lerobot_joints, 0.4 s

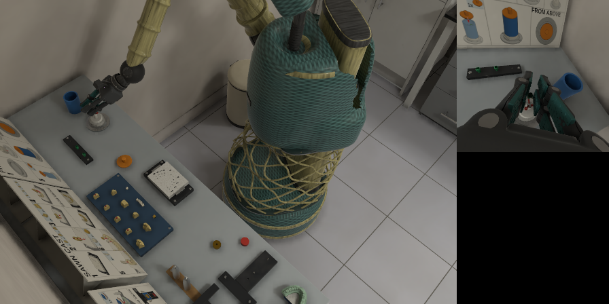R joints 150 4 24 117 50 28 131, 809 -41 100, 79 5 -61, 5 -100 -1, 14. Torso joints 432. Base. Camera 606 1098 1361, -16 -54 -82, -97 25 3
{"j1.pos": 150.1, "j2.pos": 3.6, "j3.pos": 23.5, "j4.pos": 116.9, "j5.pos": 50.3, "j6.pos": 28.0, "j7.pos": 131.5, "grip.pos": 13, "t1.pos": 432.2, "forward.pos": 0.0, "left.pos": 0.0, "turn_left.pos": 0.0}

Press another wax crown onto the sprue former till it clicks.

{"j1.pos": 150.9, "j2.pos": 3.3, "j3.pos": 23.3, "j4.pos": 116.7, "j5.pos": 51.3, "j6.pos": 27.3, "j7.pos": 130.9, "grip.pos": 22, "t1.pos": 432.2, "forward.pos": 0.1, "left.pos": 0.0, "turn_left.pos": 0.0}
